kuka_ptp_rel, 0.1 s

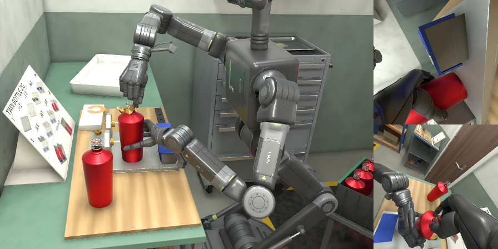R joints 115 23 -95 100 98 -55 19, 447 58 247, 0 0 -100, 47 88 0, 6, tips 15 32 124, 16 62 126, 6 44 74, -10 40 66, -22 39 60. L joints 20 31 -29 124 52 -44 -91, 475 50 96, 91 -25 -33, 28 96 2, 70, tips 15 -1 125, 21 -86 126, 4 -85 126, -12 -85 122, -28 -101 104. Torso joints 249. Base. Camera 554 1194 762, -21 -86 -46, -98 21 5

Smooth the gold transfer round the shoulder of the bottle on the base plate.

R: PTP_REL {A1 0.19, A2 -0.14, A3 -0.26, A4 0.04, A5 -0.45, A6 0.07, A7 1.05}
R: GRIP(5.9)
L: GRIP(54.5)
